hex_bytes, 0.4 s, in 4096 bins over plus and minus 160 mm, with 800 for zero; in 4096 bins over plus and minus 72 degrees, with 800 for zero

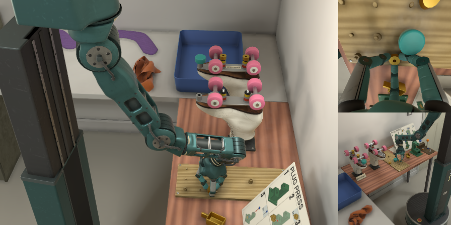R 130 1232 1046, -1 100 0, 86 1 -51, 23, tips 0 -20 153, 17 10 153, -17 10 153. Base. Camera 1261, -1 64 77, 100 2 0

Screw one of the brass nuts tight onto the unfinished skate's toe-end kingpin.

7FF7FF7DC800800800F568008877C87537997A08B379679D800800800
